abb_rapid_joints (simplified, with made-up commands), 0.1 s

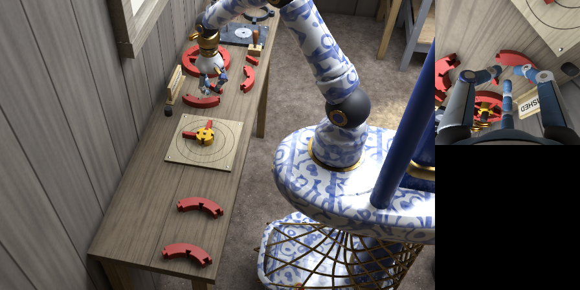R joints 24 34 -3 101 1 44 -39, 485 -218 67, 1 -3 -100, 98 20 0, 24, tips 0 -20 147, 17 10 147, -17 10 147. Torso joints 524. Base. Camera 173 880 1047, 17 -65 -74, -97 -24 -2
MoveAbsJ [24.0,34.3,-3.4,100.9,1.1,43.8,-38.8], v10, fine, tool0;
g_MoveTo 24.0;
Set_thumb [0.0,-20.0,146.7];
Set_index [17.2,10.4,146.9];
Set_middle [-17.3,9.7,146.6];
Set_torso [523.7];
Set_base [0.0,0.0,0.0];

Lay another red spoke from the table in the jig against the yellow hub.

MoveAbsJ [31.6,39.3,0.8,92.8,-0.8,47.5,-55.7], v400, fine, tool0;
g_MoveTo 23.7;
Set_thumb [0.0,-19.6,146.7];
Set_index [16.8,10.1,146.9];
Set_middle [-17.0,9.8,146.9];
Set_base [0.0,0.1,0.0];
